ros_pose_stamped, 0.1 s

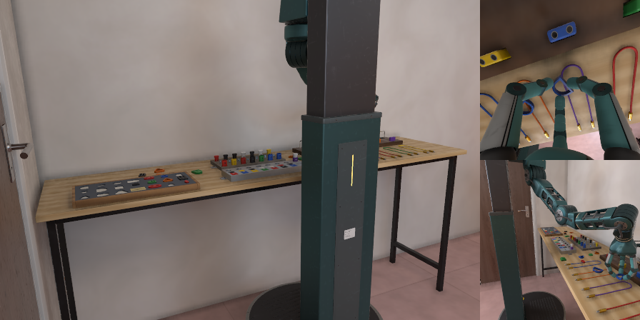R 323 -471 37, 2 -4 -100, -79 -61 1, 28, tips 0 -22 153, 19 11 153, -21 12 152. Base. Camera -1043 831 426, 87 -44 -24, -46 -89 -3
pose: {position: {x: 0.3235, y: -0.4711, z: 0.0366}, orientation: {x: 0.898, y: -0.440, z: 0.019, w: 0.013}}
gripper: {position: 0.0285}
thumb: {thumb_x: 0.0000, thumb_y: -0.0216, thumb_z: 0.1526}
index: {index_x: 0.0191, index_y: 0.0110, index_z: 0.1526}
middle: {middle_x: -0.0207, middle_y: 0.0120, middle_z: 0.1524}
base: {forward: 0.0000, left: 0.0000, turn_left: 0.000}

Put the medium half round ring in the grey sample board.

pose: {position: {x: 0.3270, y: -0.4631, z: 0.0607}, orientation: {x: 0.908, y: -0.405, z: 0.086, w: 0.066}}
gripper: {position: 0.0135}
thumb: {thumb_x: 0.0000, thumb_y: -0.0201, thumb_z: 0.1519}
index: {index_x: 0.0173, index_y: 0.0102, index_z: 0.1518}
middle: {middle_x: -0.0187, middle_y: 0.0109, middle_z: 0.1518}
base: {forward: 0.0001, left: 0.0000, turn_left: 0.000}
